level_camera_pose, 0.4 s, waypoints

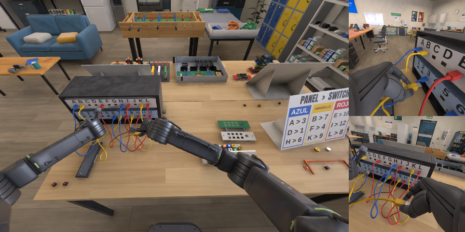R -147 498 347, -53 85 -1, -2 0 100, 3, tips 13 28 104, 13 49 105, 6 38 53, -9 35 47, -18 35 42. L -416 562 449, -2 73 68, 100 0 3, 3, tips 13 -28 104, 13 -50 105, 6 -38 52, -9 -36 47, -18 -35 43. Base. Head 0 48. Camera 689, 0 75 67, 100 0 0
R463624337447585499498500600003t500500500i500500500m500500500r500500500l500500500 L396641362498573568600500503003t500500500i500500500m500500500r500500500l500500500 B500500500 E500500

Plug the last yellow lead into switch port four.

R465625336447585501502499600000t502516494i502484493 L396642364498573569600500503000t501489496i502511496r500501500
